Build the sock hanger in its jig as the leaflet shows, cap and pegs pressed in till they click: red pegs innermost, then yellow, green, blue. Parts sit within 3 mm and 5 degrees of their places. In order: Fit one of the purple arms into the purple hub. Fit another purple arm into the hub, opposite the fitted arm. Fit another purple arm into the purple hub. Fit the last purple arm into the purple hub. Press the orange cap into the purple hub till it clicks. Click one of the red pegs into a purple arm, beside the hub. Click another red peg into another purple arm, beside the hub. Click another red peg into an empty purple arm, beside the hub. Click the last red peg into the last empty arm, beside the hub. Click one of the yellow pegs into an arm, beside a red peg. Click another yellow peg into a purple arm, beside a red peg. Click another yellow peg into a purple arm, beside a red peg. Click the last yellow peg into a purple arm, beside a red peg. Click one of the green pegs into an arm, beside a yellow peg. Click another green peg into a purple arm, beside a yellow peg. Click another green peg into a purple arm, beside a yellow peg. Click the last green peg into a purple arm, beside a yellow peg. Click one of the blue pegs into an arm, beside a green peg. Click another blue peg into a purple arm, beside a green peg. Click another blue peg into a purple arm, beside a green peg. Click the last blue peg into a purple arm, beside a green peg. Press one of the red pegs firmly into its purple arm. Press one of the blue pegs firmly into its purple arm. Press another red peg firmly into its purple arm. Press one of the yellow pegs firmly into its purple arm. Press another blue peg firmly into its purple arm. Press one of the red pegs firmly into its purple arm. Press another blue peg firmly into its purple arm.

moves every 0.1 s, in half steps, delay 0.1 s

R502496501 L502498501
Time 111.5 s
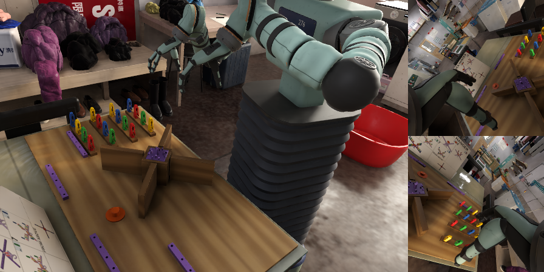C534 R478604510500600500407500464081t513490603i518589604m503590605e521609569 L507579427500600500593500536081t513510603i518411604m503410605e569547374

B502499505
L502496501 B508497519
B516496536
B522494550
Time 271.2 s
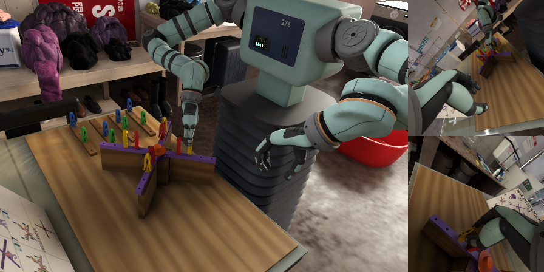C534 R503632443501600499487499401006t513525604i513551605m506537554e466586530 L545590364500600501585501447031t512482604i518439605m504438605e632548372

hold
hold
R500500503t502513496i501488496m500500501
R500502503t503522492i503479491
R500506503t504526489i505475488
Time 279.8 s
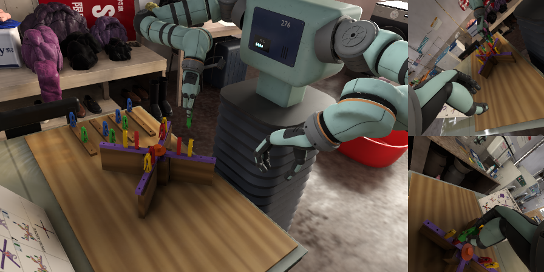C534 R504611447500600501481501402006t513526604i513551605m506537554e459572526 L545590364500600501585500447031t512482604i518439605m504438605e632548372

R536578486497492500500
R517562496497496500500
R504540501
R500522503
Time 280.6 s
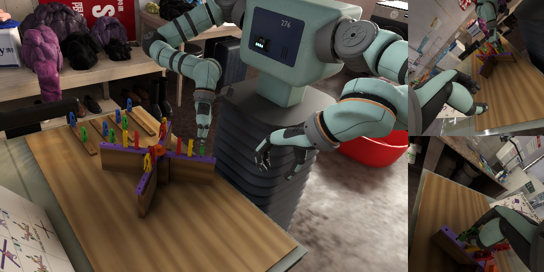C534 R513630442500600500489500401006t513526604i513551605m506537554e467586522 L545590364500600501585501447031t512482604i518439605m504438605e632548372

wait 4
R499498504
hold
hold
hold
R500502506499500502500
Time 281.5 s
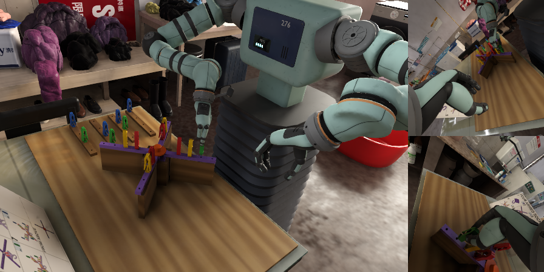C534 R513630442500600500489500401006t513526604i513551605m506537554e467586523 L545590364500600501585501447031t512482604i518439605m504438605e632548372

R500506506496502502500
R500506506
R500504503
R500502503
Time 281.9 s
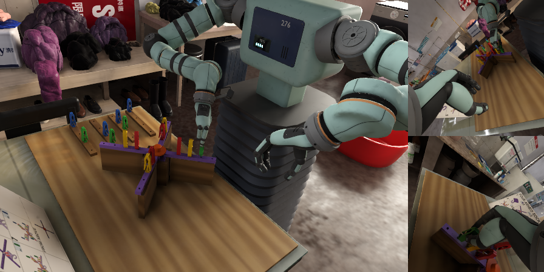C534 R513631443499600499488499401006t513526604i513551605m506537554e467588524 L545590364500600501585501447031t512482604i518439605m504438605e632548372

R500502503
hold
hold
hold
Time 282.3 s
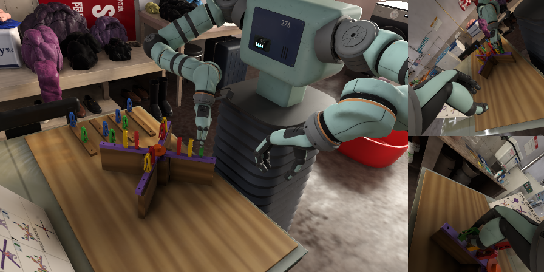C534 R513632443499600499488498401006t513526604i513551605m506537554e468588524 L545590364500600501585501447031t512482604i518439605m504438605e632548372

R500500503502500501500t501513496i502486495m500500501
R502502501503500503500t503522492i504478490
R503504500505502504500t503527489i505473487
R502508501i505474487m500501499
R500512503500500500500
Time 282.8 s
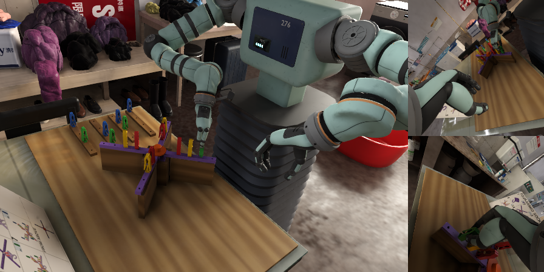C534 R513632442497600501487500401005t513526604i513550605m506537554e468588522 L545590364500600501585501447031t512482604i518439605m504438605e632548372

R500514503t504527488
R499516504m500500499
hold
hold
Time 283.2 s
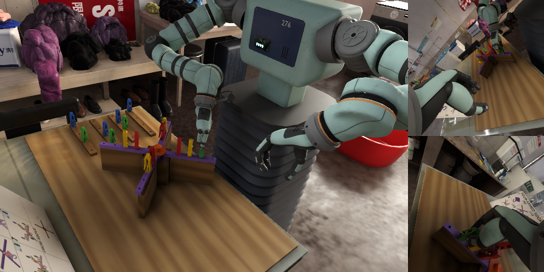C534 R513634442497600501487500401005t512527604i514550605m506538553e468589523 L545590364500600501585501447031t512482604i518439605m504438605e632548372

R500502503t505524490i504477489
R500498503t504519493i503481492
Rt504515495i502485494
Rt503513496i502487495
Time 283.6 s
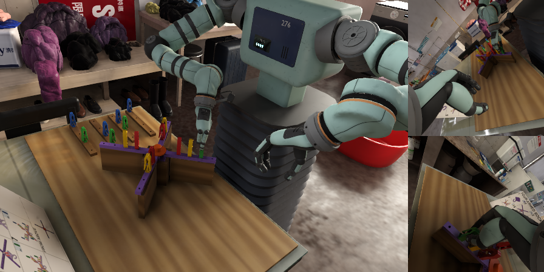C534 R513634442497600501487501401005t512526604i513550605m506538553e468589523 L545590364500600501585501447031t512482604i518439605m504438605e632548372

Rt503512497i502489496
Rt503510497i502491497
Ri501492497
Rt503509498
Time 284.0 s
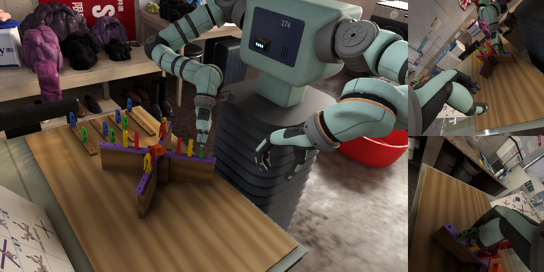C534 R513634442497600501487500401006t513526604i514551605m506538553e468589523 L545590364500600501585501447031t512482604i518439605m504438605e632548372

Rt502506498i501494498
R500498503t501502500i501498500
Rt500499500i501500500
Rt500499500i500501500
Rt500498500i500502500
Rt500498500i500502500
Rt500496500i499505500m500500501
Rm500499505
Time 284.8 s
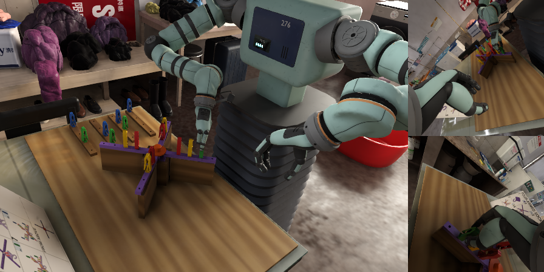C534 R513634442497600501487501401011t512523604i514554605m506538553e468589523 L545590364500600501585501447031t512482604i518439605m504438605e632548372

Ri499504500m500498506
Rm500499506
R500496503m500500505
R500494503
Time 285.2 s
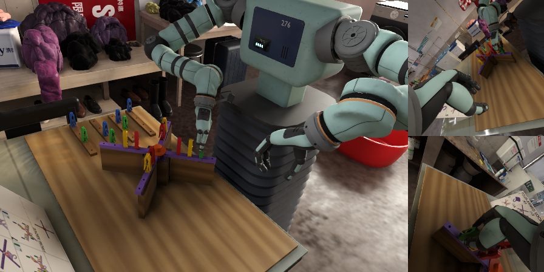C534 R513634442497600501487501401015t512520604i513558605m506536559e468589523 L545590364500600501585501447031t512482604i518439605m504438605e632548372

R500492503
R500480503
R499466504
R485456511500504500500
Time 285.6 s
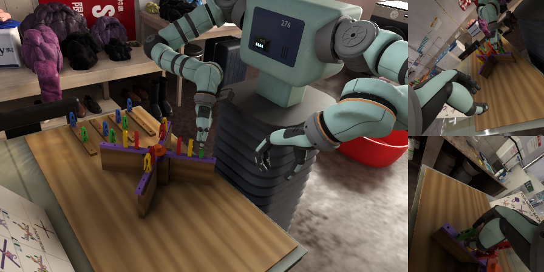C534 R513631443497600501487501401015t512520604i513559605m506536562e468588522 L545590364500600501585501447031t512482604i518439605m504438605e632548372

R468452522500508500500
R446460538500514500500
R426472549500520500500
R419486557500522500500
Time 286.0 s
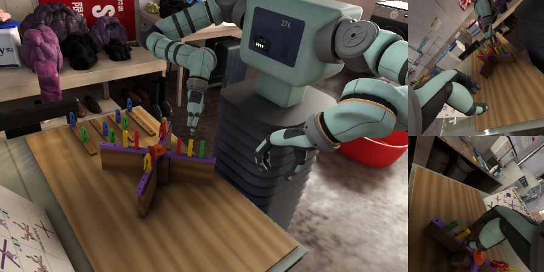C534 R503622448498600501479500402015t512520604i513559605m506536562e463582528 L545590364500600501585501447031t512482604i518439605m504438605e632548372

R418496561500524500500
R418502561500524500500e494464587
R421506564500522500500
R423512565500522500500
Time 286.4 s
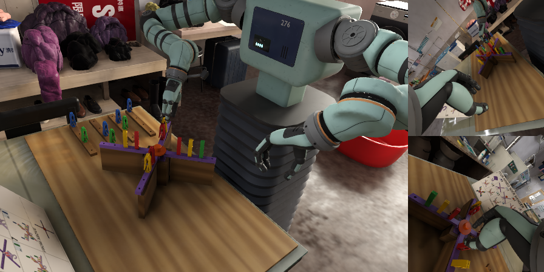C534 R485622461498600501462500408015t512520604i513559605m506536562e461574547 L545590364500600501585501447031t512482604i518439605m504438605e632548372

R425516565500524500500
R427518566500524500500
R428520568500522500500
R431522570500522500500
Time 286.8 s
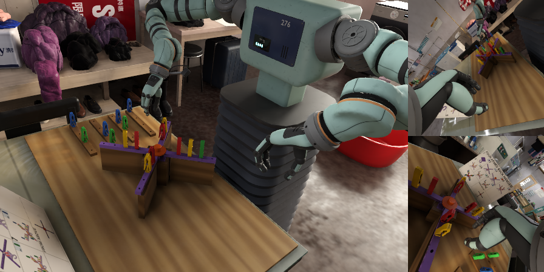C534 R468626476499600501446501416015t512520604i513559605m506536562e463568565 L545590364500600501585501447031t512482604i518439605m504438605e632548372

R433526572499522502500
R436530571499522502500
R439534571500522500500
R441538571500522500500
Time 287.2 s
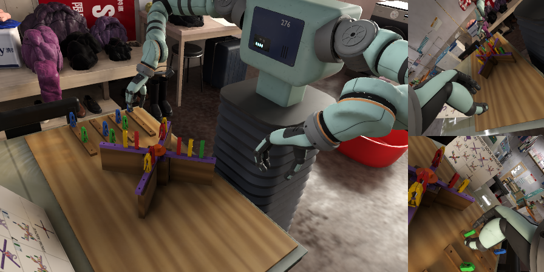C534 R453633492500600500433500426015t512520604i513559605m506536562e469562577 L545590364500600501585501447031t512482604i518439605m504438605e632548372

R444544568500520500500e513490522
R455548559500516500500
R465550547499514502500
R479540530499510502500
